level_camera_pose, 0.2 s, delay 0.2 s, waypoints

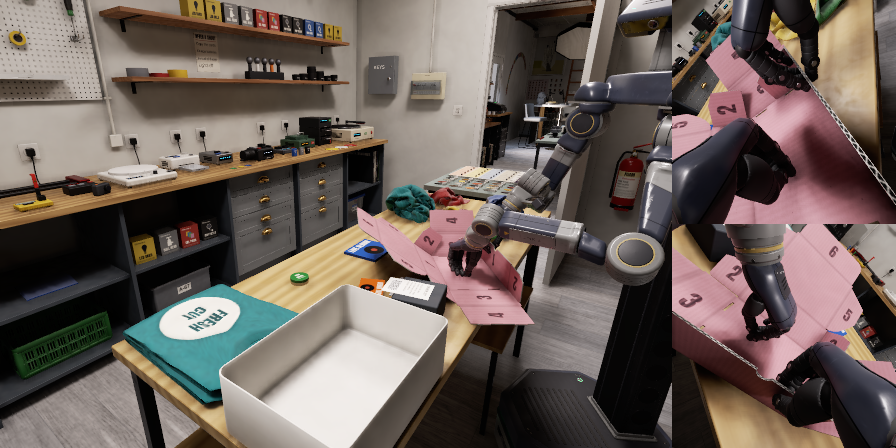R 480 473 1099, 1 100 0, -100 1 1, 0, tips 15 39 123, 23 51 125, 4 52 125, -12 52 122, -28 51 109. L 391 521 1027, -1 100 1, 5 1 -100, 0, tips 10 -46 119, 19 -42 122, 2 -48 123, -12 -51 122, -27 -53 110. Base. Camera 1336, 0 33 94, 100 1 0
R620618525501600500400501501000t500500500i500500500m500500500r500500500l500500500 L598630507499600501505501400000t500500500i500500500m500500500r500500500l500500500 B500500500

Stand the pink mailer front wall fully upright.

R620620525501600500400501502000t503527487i496484492m500495496r500496499l502497499 L597630507500600500505500400000t509469481i501513493m502508497
